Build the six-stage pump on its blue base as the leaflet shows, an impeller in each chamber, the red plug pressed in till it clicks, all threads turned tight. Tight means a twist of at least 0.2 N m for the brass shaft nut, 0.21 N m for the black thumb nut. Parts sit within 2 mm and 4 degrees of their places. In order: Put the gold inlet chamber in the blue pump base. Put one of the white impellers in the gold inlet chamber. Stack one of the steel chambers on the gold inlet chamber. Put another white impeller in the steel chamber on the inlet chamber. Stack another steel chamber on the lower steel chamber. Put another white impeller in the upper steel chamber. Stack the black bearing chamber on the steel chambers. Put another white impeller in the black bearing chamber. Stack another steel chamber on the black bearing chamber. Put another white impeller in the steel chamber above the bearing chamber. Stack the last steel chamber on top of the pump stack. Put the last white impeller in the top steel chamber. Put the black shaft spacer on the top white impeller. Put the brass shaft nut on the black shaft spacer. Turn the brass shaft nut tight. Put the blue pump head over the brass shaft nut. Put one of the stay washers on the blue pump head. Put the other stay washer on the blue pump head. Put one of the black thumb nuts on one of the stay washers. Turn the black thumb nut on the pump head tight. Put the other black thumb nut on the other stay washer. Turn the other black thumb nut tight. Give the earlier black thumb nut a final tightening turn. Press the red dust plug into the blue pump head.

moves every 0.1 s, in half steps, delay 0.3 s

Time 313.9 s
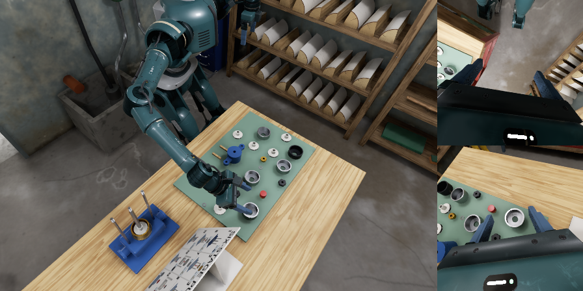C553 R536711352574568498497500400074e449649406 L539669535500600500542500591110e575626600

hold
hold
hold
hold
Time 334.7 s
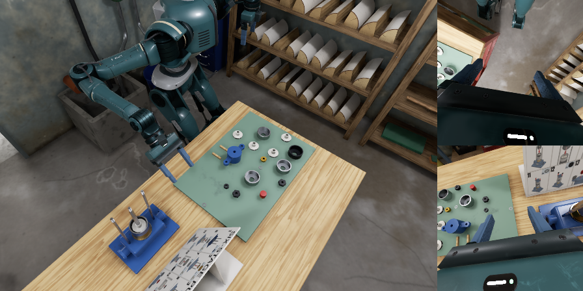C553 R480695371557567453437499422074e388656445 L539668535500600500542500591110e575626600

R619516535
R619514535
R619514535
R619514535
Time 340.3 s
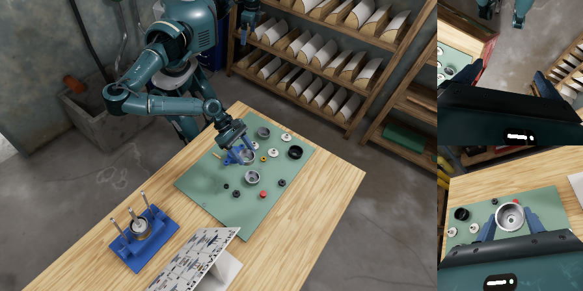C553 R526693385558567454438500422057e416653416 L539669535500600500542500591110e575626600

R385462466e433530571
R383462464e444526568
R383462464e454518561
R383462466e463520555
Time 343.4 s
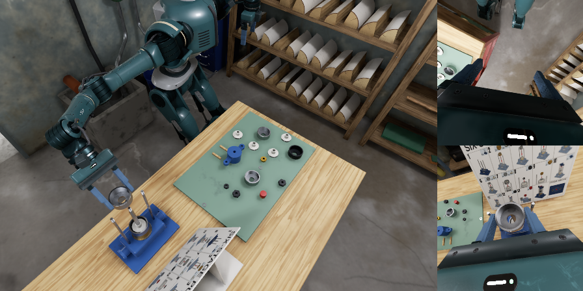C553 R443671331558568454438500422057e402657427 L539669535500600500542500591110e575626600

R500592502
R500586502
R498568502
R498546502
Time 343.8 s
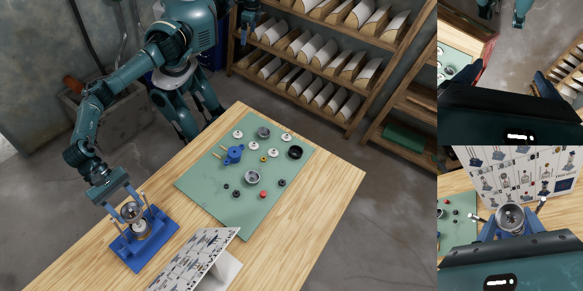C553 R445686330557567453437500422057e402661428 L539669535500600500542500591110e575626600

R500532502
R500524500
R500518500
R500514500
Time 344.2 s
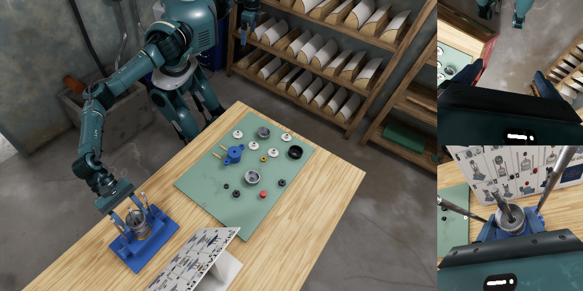C553 R445700330557567453437500422057e401665430 L539668535500600500542500591110e575626600

R500508502
hold
R500500500
hold
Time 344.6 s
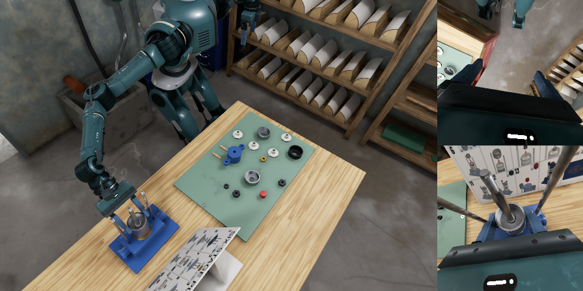C553 R445704330557567453437500422057e402666430 L539668535500600500542500591110e575626600

hold
R500500500500500500510
hold
hold
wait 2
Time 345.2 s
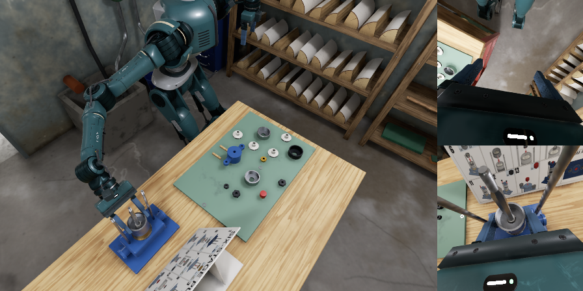C553 R445704330557567453437500422064e402666430 L539669535500600500542500591110e575626600

hold
R490490508
R478478518
R460458532e473502531
R455442547e464502541
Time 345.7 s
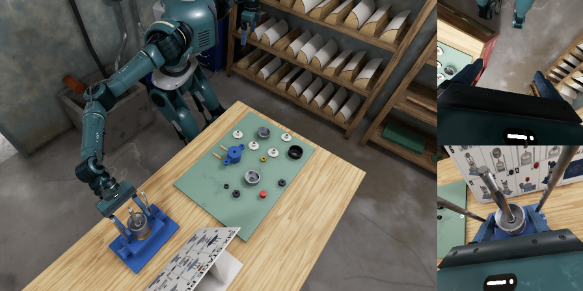C553 R445703331557567453437500422067e401666430 L539669535500600500542500591110e575626600

R478444573e455502558
R515458591
R552478598
R577496595502496498462e469500557
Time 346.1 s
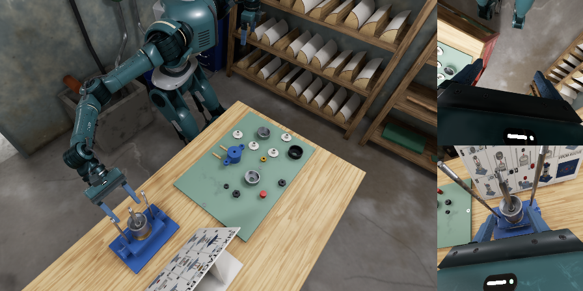C553 R437694338557567453437500422067e396666436 L539669535500600500542500591110e575626600

R594506586502494498500e482500537
R602510578500492500500e492500517
R610514569500490500500e500496498
R613518562500488498500e509494479
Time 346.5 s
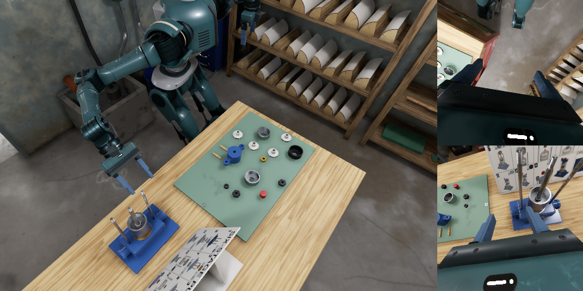C553 R449690358558567454438500422060e387666450 L539669535500600500542500591110e575626600

R615518556502486498500e514490466
R615518556502486498500e522492456
R617518556500488500500e528488447
R613518556500488500500e536488440
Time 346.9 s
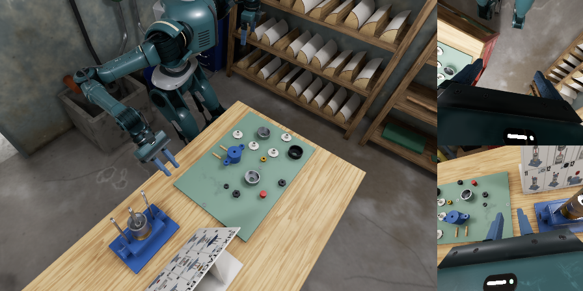C553 R475693374562567459444500417029e387665448 L539669535500600500542500591110e575626600

R613516556500486500500e545488434
R613516554500488500500e552486430
R615516554500488498500e568484425
R611518555500488500500
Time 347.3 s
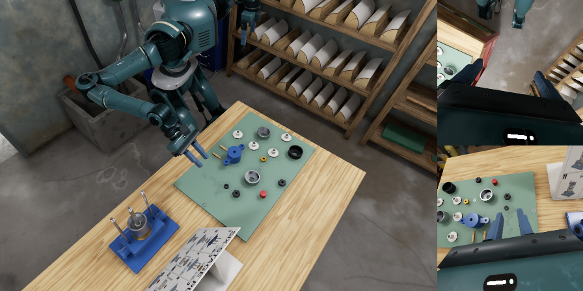C553 R499697386565567465452500412029e395662436 L539668535500600500542500591110e575626600

R613518556500486500500
R613518556500488500500
R613516554500488500500
R611516555500488498500
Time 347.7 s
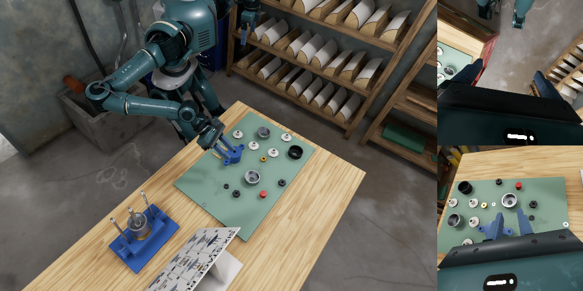C553 R523701398568567471461500408029e412657420 L539669535500600500542500591110e575626600

R613518556500488498500
R609520553502488500500
R602528549502488500500
R587536542500490500500
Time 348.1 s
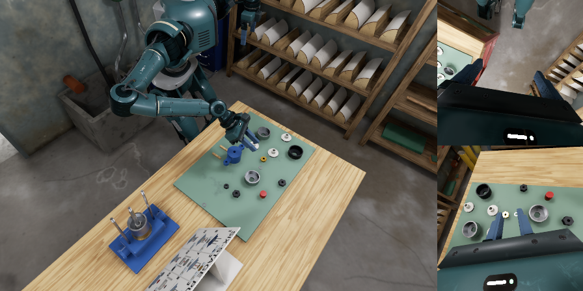C553 R547705409571567477469500405029e438647408 L539668535500600500542500591110e575626600

R554538526
R521532509
R502520500
R500508500
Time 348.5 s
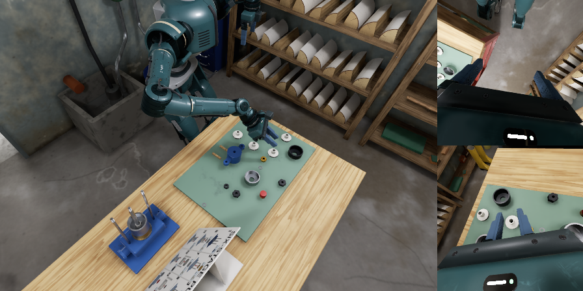C553 R565712418571568482476500403029e460646406 L539669535500600500542500591110e575626600

hold
hold
R498500498
hold
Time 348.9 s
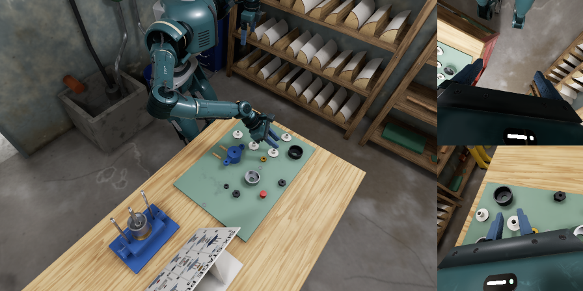C553 R566714418572567482476500403029e461648406 L539669535500600500542500591110e575626600

hold
hold
R500514500
R500530498
R498544498
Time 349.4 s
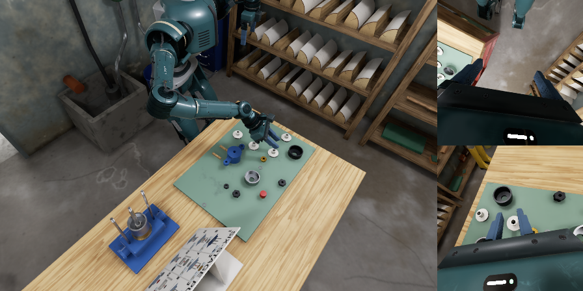C553 R566714418572567482476500403029e461648406 L539669535500600500542500591110e575626600

R498548500
R500542500
R500530500
R500516500
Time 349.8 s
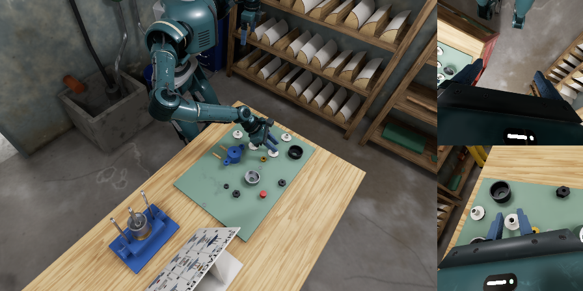C553 R565723418572567482475500403029e463652406 L539669535500600500542500591110e575626600

R500508500500500500497
hold
R500500500500500500497
hold
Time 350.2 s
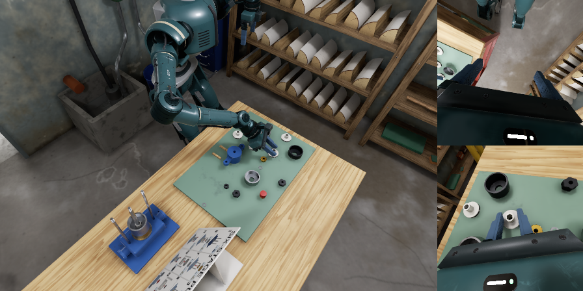C553 R566727418572567482476500403029e464654406 L539668535500600500542500591110e575626600

R500500500500500500497
R500500500
R500500500500500500497
hold
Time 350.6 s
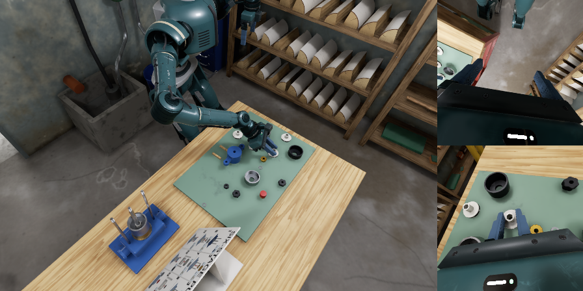C553 R566727418572567482476500403021e464654407 L539669535500600500542500591110e575626600

R500500500500500500497
hold
R500500500500500500497
hold
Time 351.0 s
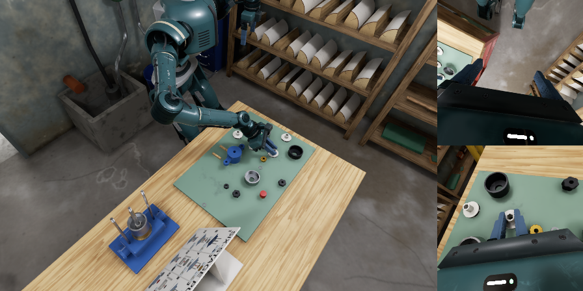C553 R566727418572567482476500403016e464654407 L539669535500600500542500591110e575626600

hold
R500486500e502488500
R500466500e495474497
R498436500
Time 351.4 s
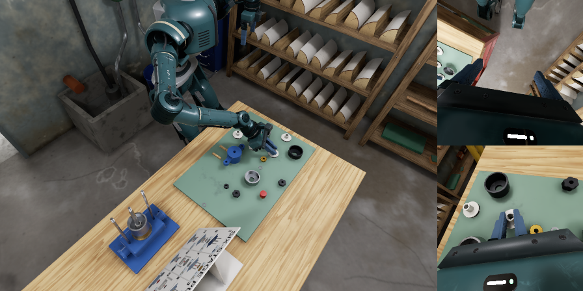C553 R566727418572567482476500403016e464654407 L539669535500600500542500591110e575626600

R491416496500502500500
R465408482500504500500
R432422466500508500500
R408442455500510500500e381496511
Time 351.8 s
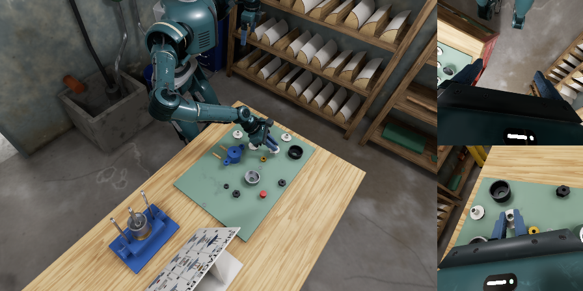C553 R565718418572567482475500403016e462650406 L539669535500600500542500591110e575627600

R396456450500510500500
R392462450500512500500
R389464447500512500500
R389464445500512500500
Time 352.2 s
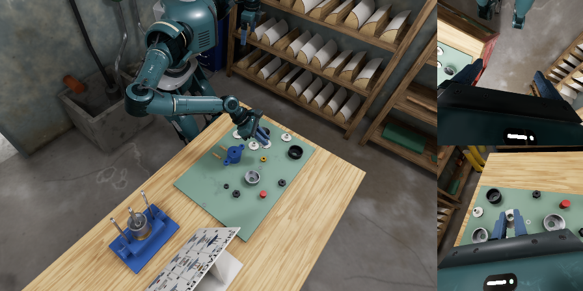C553 R547701409571567477469500405016e437647408 L539668535500600500542500591110e575626600

R389464445500512500500
R391462447500512502500
R389462447500512502500
R389464447500512500500e435536570
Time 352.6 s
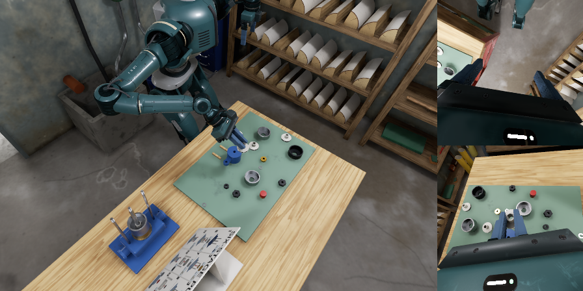C553 R524693398569567471461501408016e412657420 L539669535500600500542500591110e575626600

R389464445500512500500e446534566
R387462444500512502500e456524560
R387462444500512502500e464514551
R389464445500514500500e472514545
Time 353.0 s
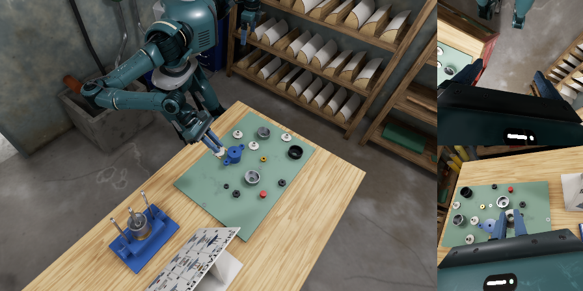C553 R501685388566567466453501412016e397665434 L539668535500600500542500591110e575626600

R389464445500514500500e480512536
R389462445500512502500e486510528
R390464443500512502500
R393468437500510500500
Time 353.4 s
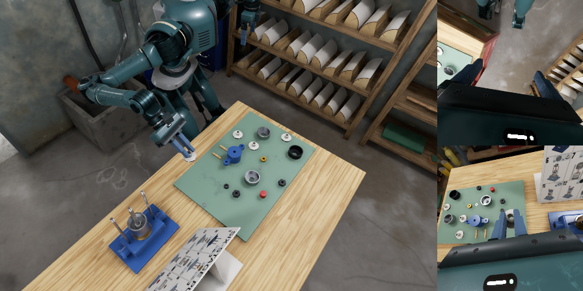C553 R477677376563567460446501416016e391668444 L539668535500600500542500591110e575626600

R398474432500508500500e501492494
R402478425500508502500e509488479
R407484420e515484469
R414490415498504500500e521482460
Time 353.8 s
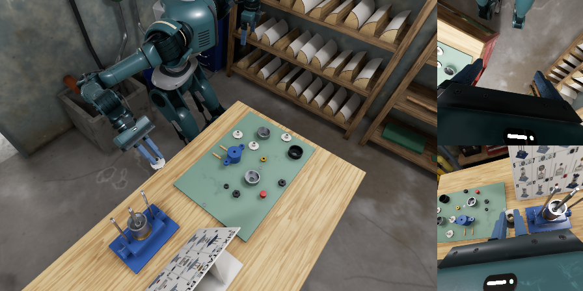C553 R454670363560567456440501420016e390668446 L539668535500600500542500591110e575626600

R427494420498504500500
R450498440
R470498461
R486500480
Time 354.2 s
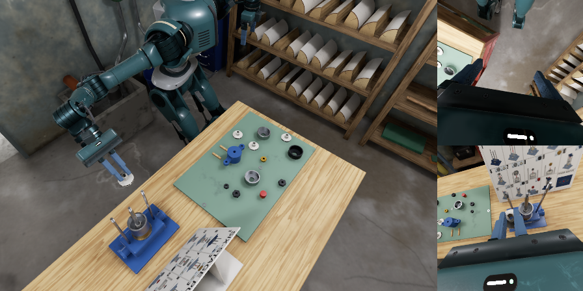C553 R436668346559567454438501422016e394664438 L539669535500600500542500591110e575626600

R494500490
hold
hold
hold
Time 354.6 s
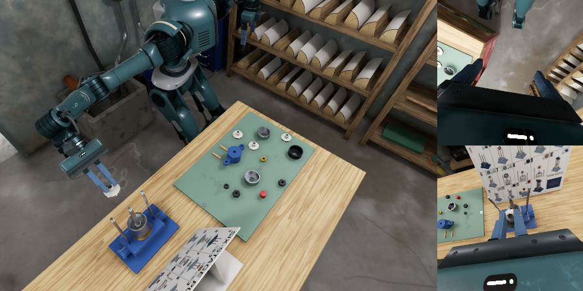C553 R432667341558567454437500422016e396661434 L539669535500600500542500591110e575626600

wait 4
R512500490
R528502477
R549502462
R560504452
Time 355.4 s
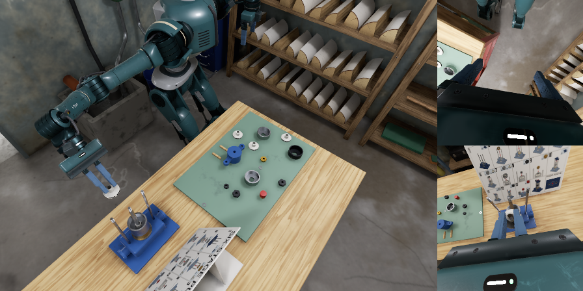C553 R432667340558567453437500422016e396661434 L539668535500600500542500591110e575626600

R549506462e532490466
R530512476e521500480
R513518488500500500500
R503524497
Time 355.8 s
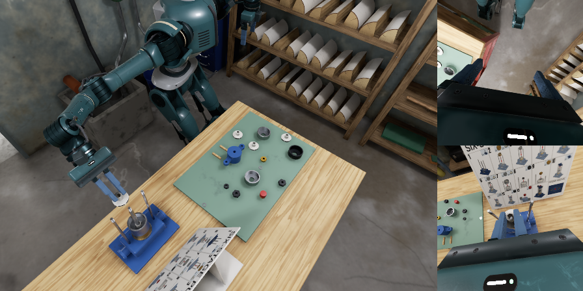C553 R441668333558567453437500422016e401658428 L539669535500600500542500591110e575626600

R500524500
R498524502
R500524502
R500526500
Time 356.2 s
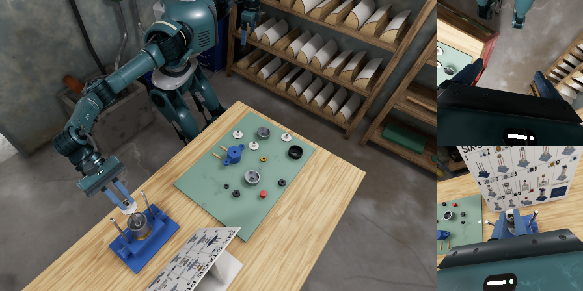C553 R445672330558567454437500422016e404659426 L539668535500600500542500591110e575626600

R500534500
R500546500
R500564500e496522509
R500576500e498528510
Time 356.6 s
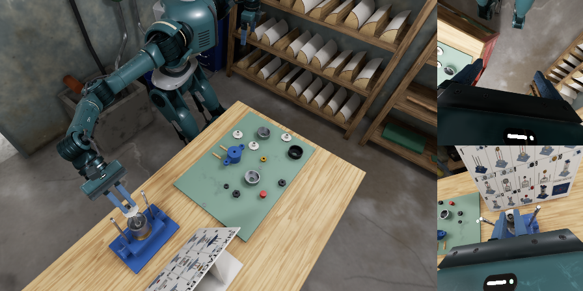C553 R445678330558567454437500422016e402660427 L539668535500600500542500591110e575626600

R500574500
R500560502
R500540500
R500522500
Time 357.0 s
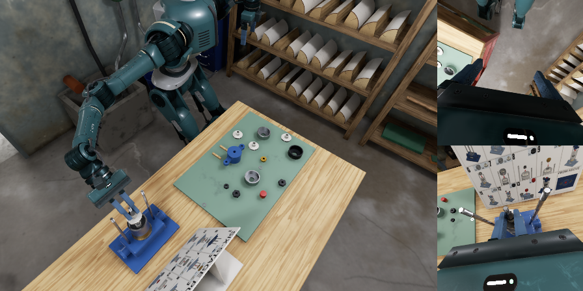C553 R445692330558567454437500422016e402665429 L539668535500600500542500591110e575626600

R500510500
R500504500
hold
R500504500
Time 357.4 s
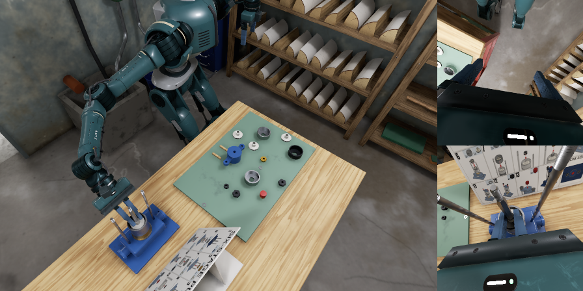C553 R445699330558567454438500422016e402666430 L539669535500600500542500591110e575626600

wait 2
R498504500500500500509
hold
R500500500
hold
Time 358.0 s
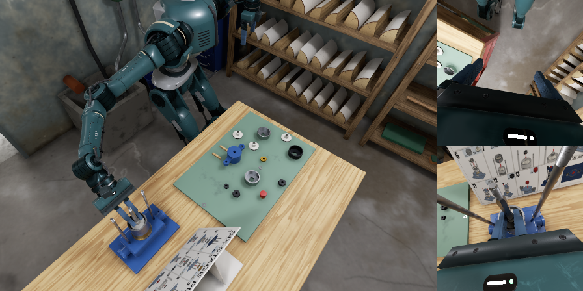C553 R445700330558567454438500422017e402666430 L539669535500600500542500591110e575626600

hold
hold
R490488506
R478472518
R460452534
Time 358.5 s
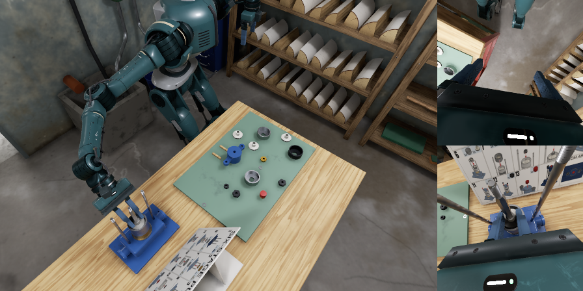C553 R445700330558567454438500422024e402667430 L539668535500600500542500591110e575626600

R453438553e462498543
R483444578e456508560
R526462596e456512568
R561484602e461508567
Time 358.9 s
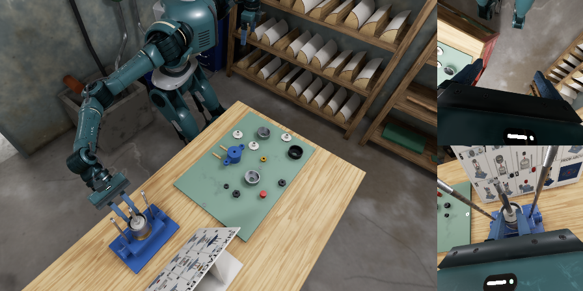C553 R439693335558567453437500422024e396666436 L539669535500600500542500591110e575626600

R586498595502498500540e472504553
R600508584502498498540e485500530
R613514572500500498540e494496511
R618518561500500498539e502492490
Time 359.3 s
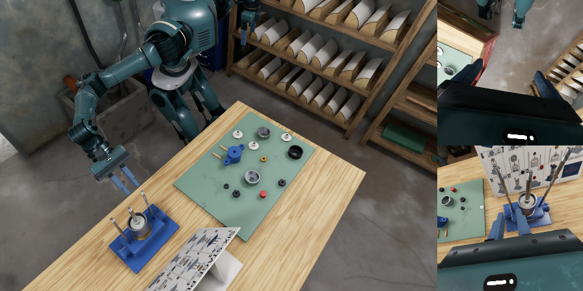C553 R445686355557567453437499422024e388667450 L539669535500600500542500591110e575626600

R619518553e513490470
R621520547e523488454
R623520548e534486440
R623518548e542486431
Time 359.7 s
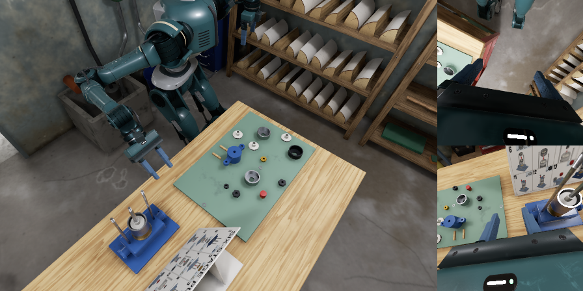C553 R469688369558567453437500422057e388666448 L539668535500600500542500591110e575626600

R620518549e556486424
R619518547e569482419
R619518547e582472416
R619520547e592462416
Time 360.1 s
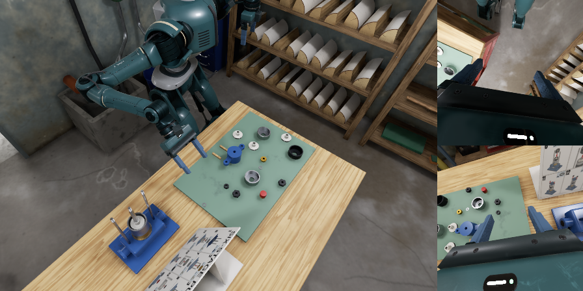C553 R495693380558567453437500422073e397663434 L539669535500600500542500591110e575626600

R621520547
R621518547
R621518547
R618518549
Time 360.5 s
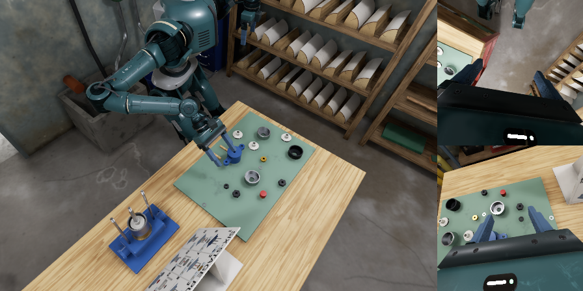C553 R520697390558567453438500422073e417655416 L539669535500600500542500591110e575626600

R618520549
R619518547e648464490
R619518547e650470507
R619518547e641486519
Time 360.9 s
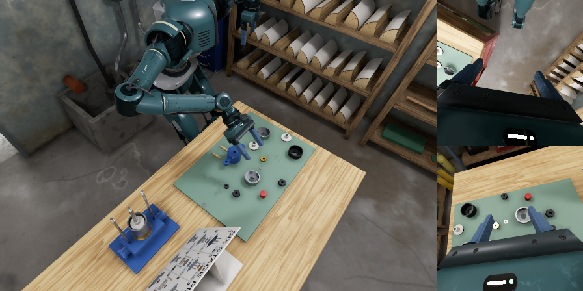C553 R546701399558567453437500422073e448645406 L539668535500600500542500591110e575626600

R618520549
R609528545
R596536538
R560538524
